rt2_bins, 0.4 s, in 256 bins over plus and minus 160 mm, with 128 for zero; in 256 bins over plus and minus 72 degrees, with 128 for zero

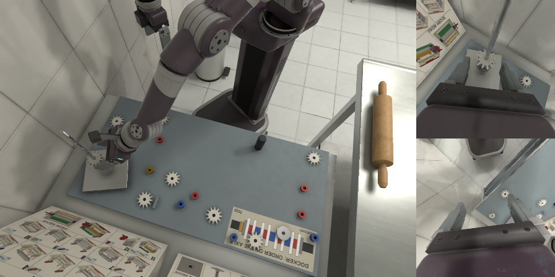R 345 -51 282, 0 0 -100, 0 100 0, 94. L 686 127 160, 64 -39 -66, -52 -85 -1, 67. Base. Camera 593 533 849, -26 -33 -91, -80 61 1

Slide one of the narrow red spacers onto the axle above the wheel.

0 128 128 128 128 128 128 0 80 182 124 128 128 130 163 128 128 128
